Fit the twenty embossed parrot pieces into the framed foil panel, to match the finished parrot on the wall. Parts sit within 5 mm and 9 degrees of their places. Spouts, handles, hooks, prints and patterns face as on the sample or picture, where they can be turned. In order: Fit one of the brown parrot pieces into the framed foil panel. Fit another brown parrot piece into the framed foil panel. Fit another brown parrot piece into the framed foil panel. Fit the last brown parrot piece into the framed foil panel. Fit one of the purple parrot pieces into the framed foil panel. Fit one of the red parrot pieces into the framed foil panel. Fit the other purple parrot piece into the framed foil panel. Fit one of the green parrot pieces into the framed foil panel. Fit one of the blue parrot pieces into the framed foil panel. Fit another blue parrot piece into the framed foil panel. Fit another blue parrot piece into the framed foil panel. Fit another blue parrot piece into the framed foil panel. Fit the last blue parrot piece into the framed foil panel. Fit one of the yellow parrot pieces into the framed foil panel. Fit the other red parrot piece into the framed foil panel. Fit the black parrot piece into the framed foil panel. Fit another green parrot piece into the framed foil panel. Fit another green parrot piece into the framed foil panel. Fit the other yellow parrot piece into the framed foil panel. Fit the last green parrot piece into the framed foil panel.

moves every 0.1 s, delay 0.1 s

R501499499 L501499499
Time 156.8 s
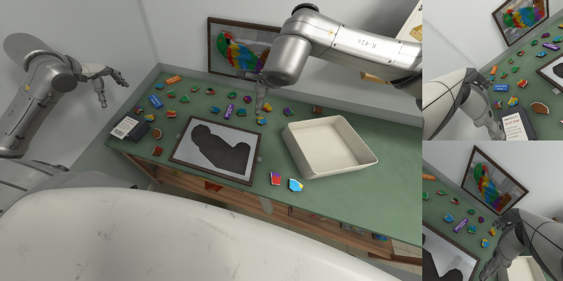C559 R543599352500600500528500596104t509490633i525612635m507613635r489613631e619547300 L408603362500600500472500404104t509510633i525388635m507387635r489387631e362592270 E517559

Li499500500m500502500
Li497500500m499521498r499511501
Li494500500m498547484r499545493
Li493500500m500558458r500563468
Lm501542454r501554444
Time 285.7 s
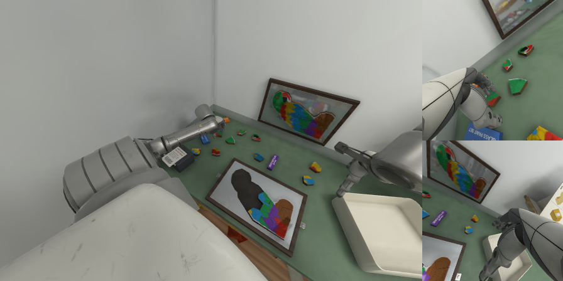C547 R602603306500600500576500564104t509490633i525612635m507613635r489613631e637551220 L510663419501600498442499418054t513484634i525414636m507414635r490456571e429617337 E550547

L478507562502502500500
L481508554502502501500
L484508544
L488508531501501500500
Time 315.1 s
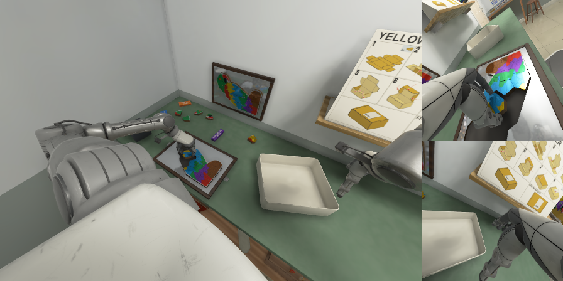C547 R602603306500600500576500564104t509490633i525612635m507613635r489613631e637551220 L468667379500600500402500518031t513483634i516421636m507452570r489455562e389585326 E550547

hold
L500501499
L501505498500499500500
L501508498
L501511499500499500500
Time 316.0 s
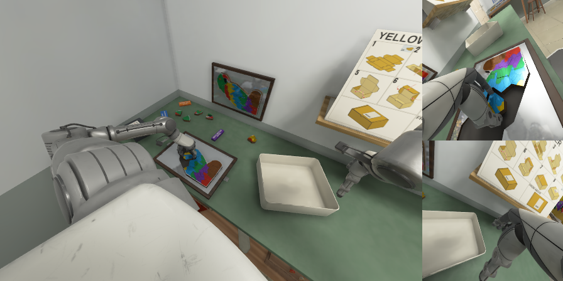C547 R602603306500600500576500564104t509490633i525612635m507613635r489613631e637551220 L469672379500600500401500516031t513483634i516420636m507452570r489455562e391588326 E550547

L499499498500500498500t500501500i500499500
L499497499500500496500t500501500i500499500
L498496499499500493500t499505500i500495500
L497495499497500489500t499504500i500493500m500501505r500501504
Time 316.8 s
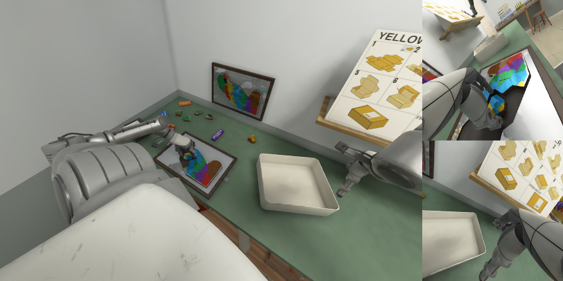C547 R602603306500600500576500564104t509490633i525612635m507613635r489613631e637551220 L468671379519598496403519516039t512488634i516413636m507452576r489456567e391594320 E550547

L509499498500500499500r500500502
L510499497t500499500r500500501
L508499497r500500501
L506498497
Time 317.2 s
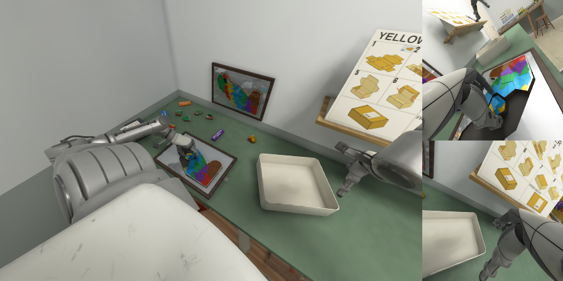C547 R602603306500600500576500564104t509490633i525612635m507613635r489613631e637551220 L472671378522597495404523516038t512487634i516413636m507453580r489456571e392596320 E550547

L503497498
L500496499
L498493500501500503500
L498490499502500509500
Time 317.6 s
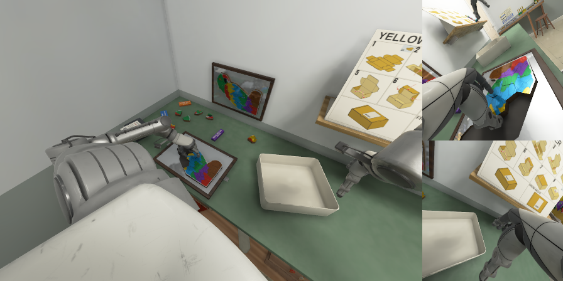C547 R602603306500600500576500564104t509490633i525612635m507613635r489613631e637551220 L473670378522597495404523516037t513486634i516413636m507453580r489457571e392596321 E550547

L500489498503500513500
L502492498503500515500e499472520
L503495498503500513500
hold
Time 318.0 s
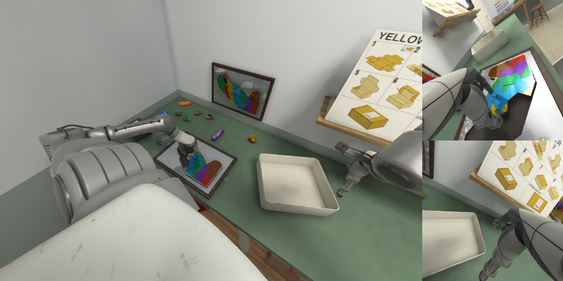C547 R602603306500600500576500564104t509490633i525612635m507613635r489613631e637551221 L472667378506600499402506516037t513486634i516413636m507453580r489457571e390587326 E550547

hold
hold
hold
hold
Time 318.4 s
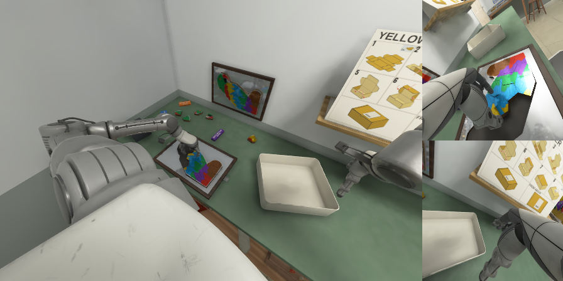C547 R602603306500600500576500564104t509490633i525612635m507613635r489613631e637551220 L473666378500600500401500516037t513486634i516413636m507453580r489457571e390584328 E550547

hold
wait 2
L504497500500498500500t500503500i500497500
L510495503500494500500t499506500i500493500
L520493507500489500500t499507500i500493500
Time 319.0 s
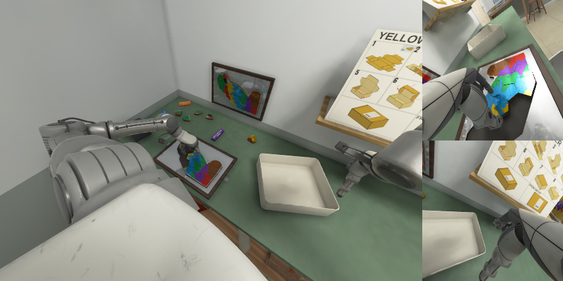C547 R602603306500600500576500564104t509490633i525612635m507613635r489613631e637551220 L473666378500600500401500515038t512487634i516412636m507453580r489457571e391584328 E550547

L530492511500485500500
L541492515501479500500
L549493519501474500500e526535507
L556494521501471499500e537552503
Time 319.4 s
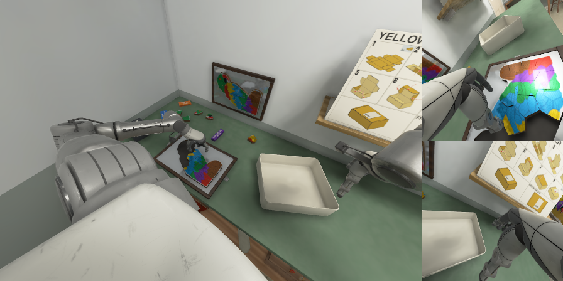C547 R602603306500600500576500564104t509490633i525612635m507613635r489613631e637551220 L485664383499600500400499494048t511493634i516406636m507453580r489457571e395588332 E550547

L560494522501469499500
L561495523501467500500
L561496523501467500500
L561499523502468500500
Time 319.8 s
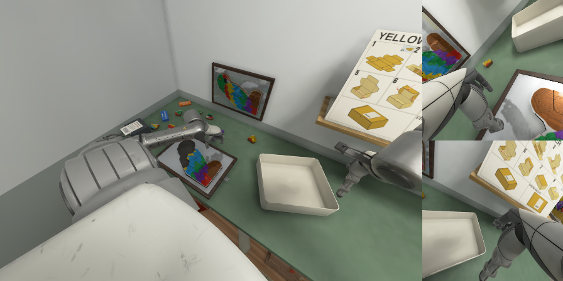C547 R602603306500600500576500564104t509490633i525612635m507613635r489613631e637551220 L509662393500600499412499452048t511493634i516405636m507453580r489457571e414610334 E550547

L562500522502468500500
L562501522502468500500
L561502522501468500500
L560504522501468500500
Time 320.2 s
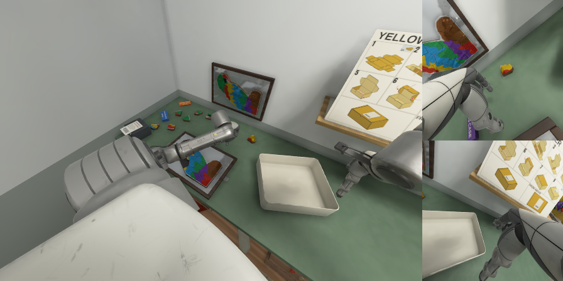C547 R602603306500600500576500564104t509490633i525612635m507613635r489613631e636551221 L537663405500600499448499414048t511493634i516405636m507453580r489457571e455628336 E550547

L557505521501469501500
L550506518501474501500
L541506514502478501500
L530506509502484500500
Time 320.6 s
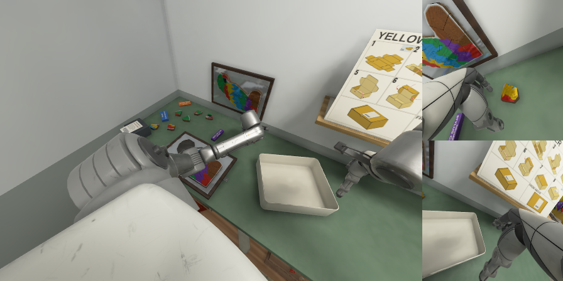C547 R601603306500600500576500564104t509490633i525612635m507613635r489613631e636551221 L559665414500600499487499401048t511493634i516405636m507453580r489457571e487625336 E550547

L520506505501489500500
L509505503
L503502501501498500500
hold
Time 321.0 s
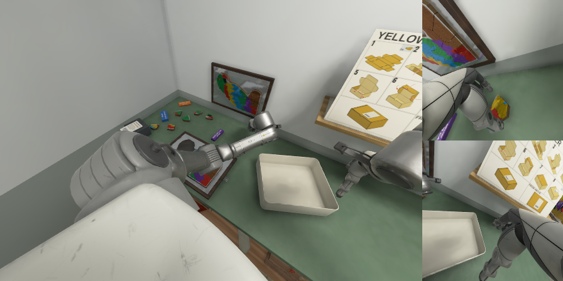C547 R601603306500600500576500564104t509490633i525612635m507613635r489613631e636551221 L567668417500600500501500400048t511493634i516405636m507453580r489457571e496622336 E550547

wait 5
L499499499
hold
hold
L499502498
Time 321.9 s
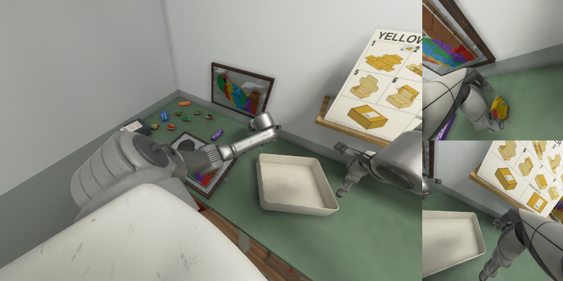C547 R601603306500600500576500564104t509490633i525612635m507613635r489613631e636551221 L567668417500600500501500400048t511493634i516405636m507453580r489457571e496622336 E550547

L499506498
L499511498
L499512498t500501500
L500510498t500497500i500503500
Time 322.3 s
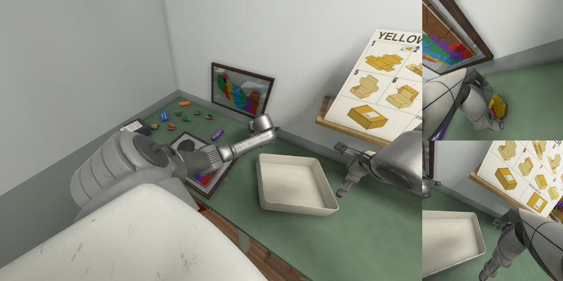C547 R601603306500600500576500564104t509490633i525612635m507613635r489613631e636551221 L566672416500600500501500400048t511493634i516405636m507453580r489457571e496623336 E550547

L500507498t501494500i500507500
Lt502491500i500510500
L499500499t502491500i500510500
Lt501492500i500504500
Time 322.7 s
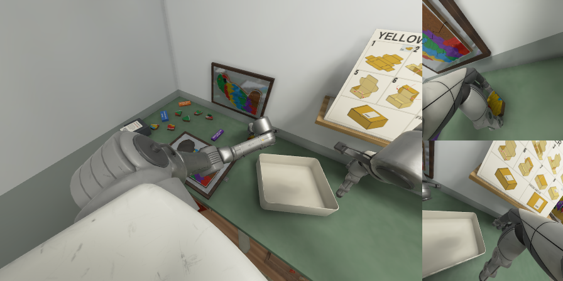C547 R601603306500600500576500564104t509490633i525612635m507613635r489613631e636551221 L567675416500600500501500400038t512487634i516413636m507453580r489457571e496623335 E550547

Lt499500500
Lt500496499i501507499m500500498r500500498
Lt500494499i501510499m500500496r500500497
L499498499t500492499i501508499r500500497
L499493499t500490499i500509499m500500497r500500497
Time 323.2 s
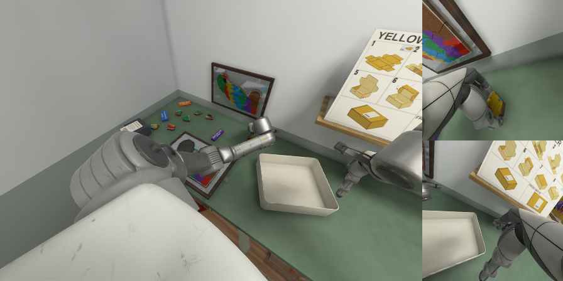C547 R601603306500600500576500564104t509490633i525612635m507613635r489613631e636551221 L566675416500600500501500400037t512487634i516415636m507453577r489457569e496623335 E550547

L498487498t500490499m500500497r500500497
L494483497500501500500t500490499m500500497r500500497
L488482496500503500500t500490499i501509499m500500497r500499497
L476482493500505500500t500490499m500500497r500499497e473507503
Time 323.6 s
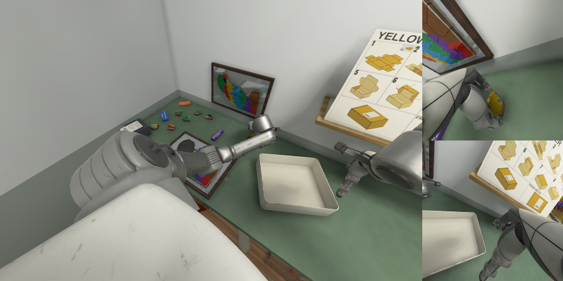C547 R601603306500600500576500564104t509490633i525612635m507613635r489613631e636551221 L565671416500600500501500400036t513486634i516415635m507453574r489456566e495624335 E550547

L464483490500507500500t500490499m500500497r500499497e460510501
L450486486500510500500t500491499m500500497r500499497e446513497
L440488484500512500500t500491499m500499497e436513493
L432491482499514500500t500490499r500499498e427509490
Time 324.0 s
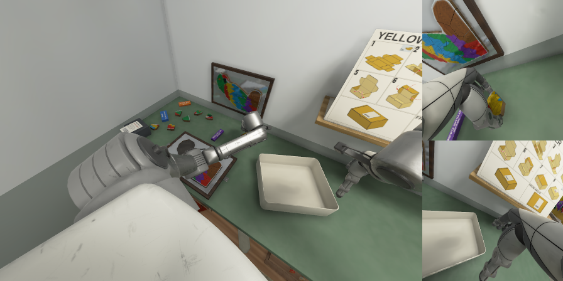C547 R601603305500600500576500564104t509490633i525612635m507613635r489613631e636551220 L552664412500600501490501400036t513486634i516415635m507453570r489455562e478628335 E550547

L429493481499515500500t500490500m500499499r500499499e424503488
L427495481499515501500t500490500e422497485
L427498480500515501500t500490499r500499500e421490482
L428500480499515500500t500490499e422483478
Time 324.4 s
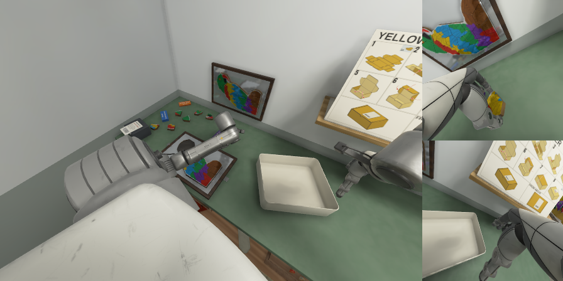C547 R601603306500600500576500564104t509490633i525612635m507613635r489613631e636551221 L523661405500600501470501405037t512486634i516415635m507452568r489454560e446631329 E550547

L428501480499515500500t500490499
L429503481499515500500t500491499
L432505482500514500500t500491499
L440506484500513500500t500490499
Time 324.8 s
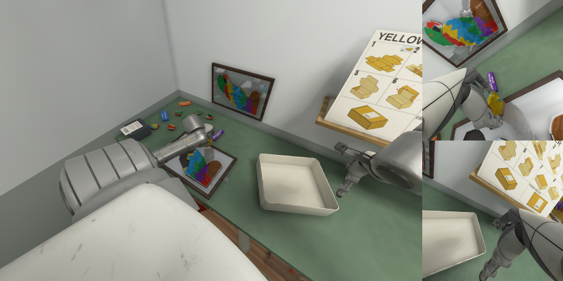C547 R602603306500600500576500564104t509490633i525612635m507613635r489613631e637551221 L493663397500600500450500413037t513486634i516415635m507452568r489453560e414622318 E550547

L450506486500510500500t500490499
L464506490499507500500t500490499
L477506493499505500500t500490499
L488504496t500490499
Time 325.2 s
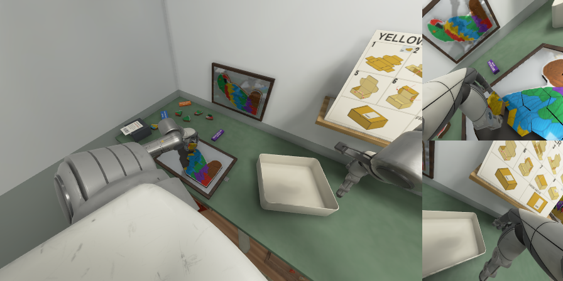C547 R602603306500600500576500564104t509490633i525612635m507613635r489613631e637552221 L471666392501600500436500423037t513486634i516415635m507452568r489453560e394608308 E550547

Lt500490499
L499500499500500501500t500491499
Lt500491499
Lt500490499
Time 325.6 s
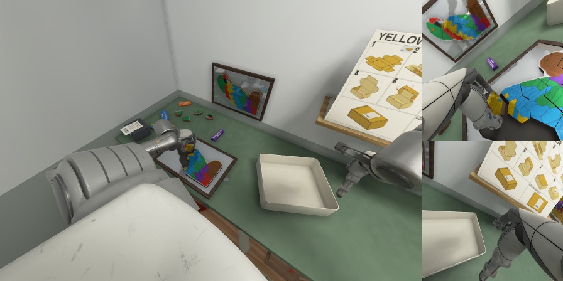C547 R602603306500600500576500564104t509490633i525612635m507613635r489613631e637552221 L469667391500600500435500424037t513486634i516415635m507452568r489453560e393607308 E550547

Lt500490499
Lt500490500
Lt500490500
Lt500490499
L501498498t500490499
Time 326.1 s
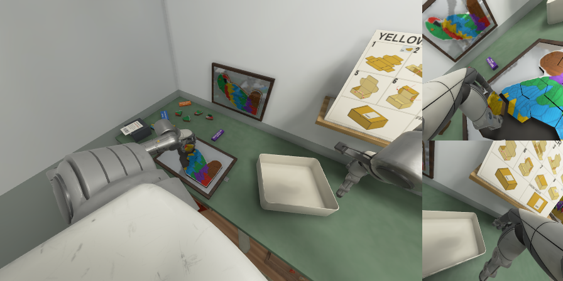C547 R602603306500600500576500564104t509490633i525612635m507613635r489613631e637552221 L469667391500600500435500424037t512486634i516415635m507452568r489453560e393607308 E550547

Lt500490499
Lt500491499
L500499499t500491499
Lt500490499
L500501499t500490499
L500505499t500490499
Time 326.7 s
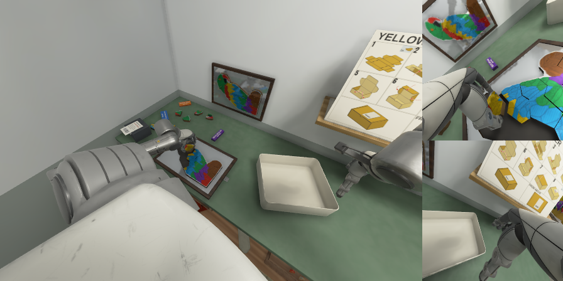C547 R602603306500600500576500564104t509490633i525612635m507613635r489613631e637552221 L469667391500600500435500424037t513486634i516415635m507452568r489453560e393608308 E550547

L501509499t500490499
L501510499t500490499
L502508498t500490499
L503504497t500491499
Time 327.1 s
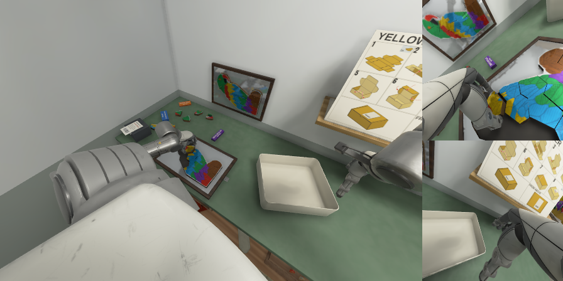C547 R602603306500600500576500564104t509490633i525612635m507613635r489613631e637552221 L470671391500600500435500424037t513486634i516415635m507452568r489453560e395610307 E550547

L504502497t500495500i501505500
L503501498t500499500i500500501
L502501498t500501500i500499500
hold
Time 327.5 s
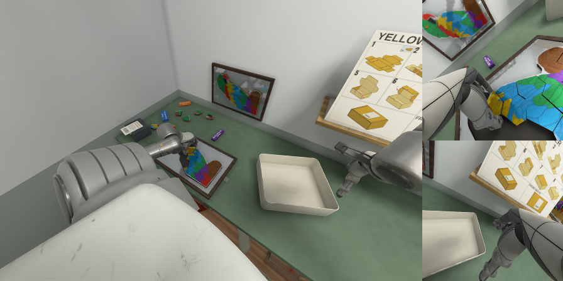C547 R602603306500600500576500564104t509490633i525612635m507613635r489613631e637552221 L471672391500600500435500424038t512488634i516415636m507452568r489453560e396611307 E550547

Lt500501500i500498500
L500501499500500500500i500498500
Lt499504500i500494500
Li500493500
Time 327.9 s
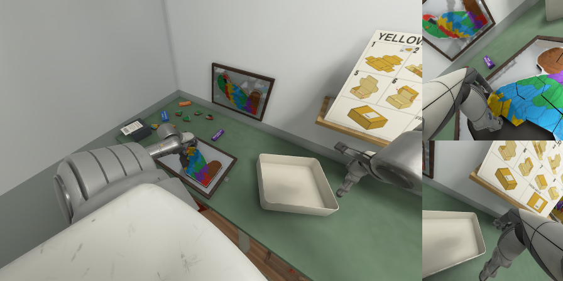C547 R602603306500600500576500564104t509490633i525612635m507613635r489613631e637552221 L471672391500600501435501424040t512489634i516415635m507452568r489453560e396611307 E550547

Li501492500
Lt500499500i501493500
L498495500499501500500i501494500
L495485501499504500500t500498500
